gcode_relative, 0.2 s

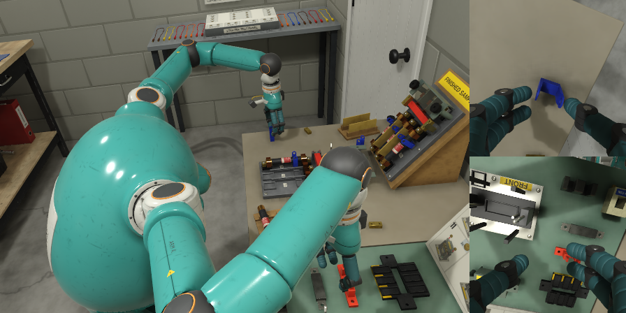R 330 -406 174, -1 0 -100, 1 100 0, 40, tips 0 -29 145, 12 28 146, -12 28 147. L 483 283 48, 0 0 -100, -1 100 0, 34, tips 0 26 145, 12 -25 147, -12 -25 147. Base. Camera 82 -790 772, 18 79 -59, 95 -30 -11

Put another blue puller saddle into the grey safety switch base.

T1 G91 G1 X0.0 Y0.0 Z0.0 A0.0 B0.0 C0.0 S39.9
T2 G91 G1 X0.0 Y0.0 Z0.0 A0.0 B0.0 C0.0 S28.7
T2 M100 (thumb) 0.0 -3.4 0.0
T2 M100 (index) 0.0 5.1 0.0
T2 M100 (middle) 0.0 3.4 0.1
